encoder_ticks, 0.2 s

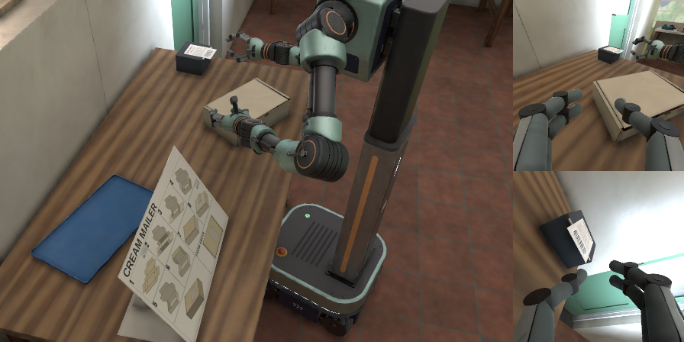R joints -2 -1 82 -74 5 89, 626 -212 892, 99 8 -15, 16 -28 95, 30, tips 0 -24 146, 12 23 146, -12 23 147. L joints -51 50 128 108 -5 11, 360 227 951, 75 -54 -38, -58 -82 0, 44, tips 0 31 145, 12 -30 146, -12 -30 147. Torso joints 782. Base. Camera -346 1292 1944, 34 -63 -70, -85 -52 5
2025,2039,2984,1206,2103,3063,30,0,-24,146,12,23,146,-12,23,147,1470,2611,3504,3276,1990,2175,44,0,31,145,12,-30,146,-12,-30,147,782,0,0,2048

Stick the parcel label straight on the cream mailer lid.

2029,2041,2979,1163,2116,3084,30,0,-24,145,12,23,146,-12,23,147,1470,2611,3504,3275,1990,2176,43,0,31,145,12,-30,146,-12,-30,147,782,0,0,2048
